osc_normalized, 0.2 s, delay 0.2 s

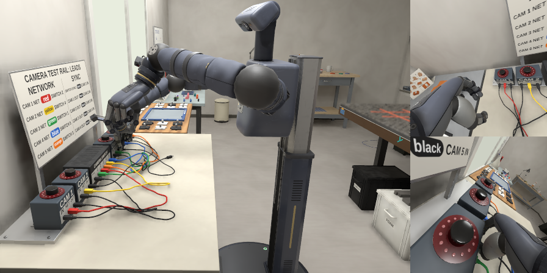R 653 -164 50, 7 -5 -100, -2 -100 5, 6, tips 11 37 123, 23 57 125, 10 58 124, -10 43 56, -22 42 51. L 491 361 303, 5 -6 -100, -82 -58 -1, 33, tips 15 -22 124, 23 -71 125, 6 -71 125, -10 -40 66, -22 -39 59. Base. Camera 279 1162 544, -2 -95 -31, -100 1 1

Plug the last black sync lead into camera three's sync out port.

[-0.019, -0.004, 0.003, 0.000, 0.000, 0.000, 1.00, -0.015, -0.052, 0.037, 0.004, 0.025, 0.013, 0.004, 0.025, 0.016, 0.000, 0.000, 0.000, 0.000, 0.000, 0.000, 0.000, 0.000, 0.000, 0.000, 0.000, 0.000, 0.30, 0.000, 0.000, 0.000, 0.000, 0.000, 0.000, 0.000, 0.000, 0.000, 0.000, 0.000, 0.000, 0.000, 0.000, 0.000, 0.000, 0.000, 0.000]
